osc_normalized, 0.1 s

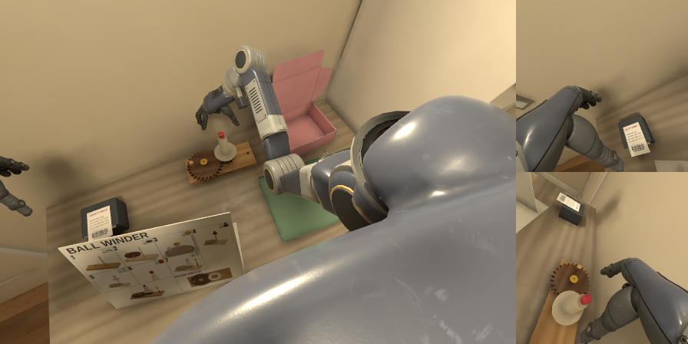R 556 -184 250, -1 0 -100, 48 88 0, 96, tips 15 -12 123, 24 102 126, 6 107 125, -10 40 66, -21 39 60. L 508 289 390, 0 0 -100, -100 0 0, 96, tips 15 12 123, 21 -106 124, 4 -106 125, -13 -107 122, -28 -104 102. Base. Head -33 62. Camera 88 -34 795, 39 -26 -88, -55 -84 0

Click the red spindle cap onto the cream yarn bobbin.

[0.001, 0.003, -0.017, 0.000, 0.000, 0.000, -1.00, 0.000, 0.034, 0.002, -0.001, -0.044, 0.007, 0.000, -0.032, 0.000, 0.000, 0.000, 0.000, 0.000, 0.000, 0.000, 0.000, 0.000, 0.000, 0.000, 0.000, 0.000, -1.00, 0.000, 0.000, 0.000, 0.000, 0.000, 0.000, 0.000, 0.000, 0.000, 0.000, 0.000, 0.000, 0.000, 0.000, 0.000, 0.000, 0.000, 0.000, 0.000, 0.000]
